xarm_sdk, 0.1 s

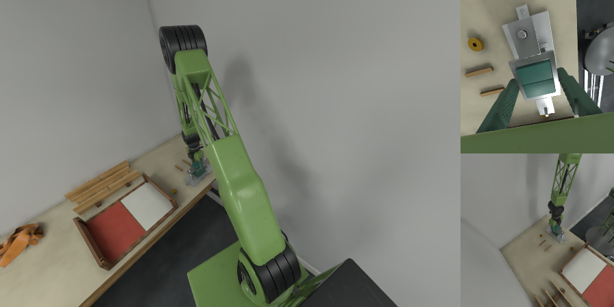R 746 -15 99, -1 -1 -100, -93 -38 2, 68. Camera 12 154 882, 63 -36 -69, -50 -87 0
arm.set_servo_cartesian([745.9, -14.7, 98.6, 179.1, -0.1, -68.0])
arm.set_gripper_position(559)

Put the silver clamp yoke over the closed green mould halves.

arm.set_gripper_position(675)
